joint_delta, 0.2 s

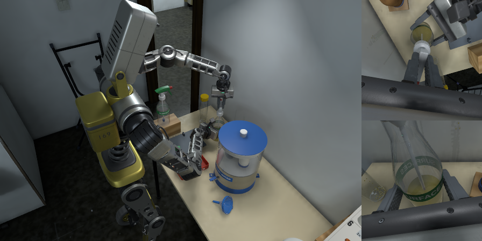R joints 31 9 -66 69 -36 -36 79, 564 27 84, 88 28 -39, 31 -95 0, 68. L joints 95 1 -113 48 -71 76 100, 565 27 246, 1 0 -100, -82 57 0, 13. Torso joints 483. Base. Camera -145 -829 1151, 35 65 -68, 87 -48 -1

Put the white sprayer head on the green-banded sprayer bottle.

R500500500500500500500494 L499500499500499498500495 B500500500
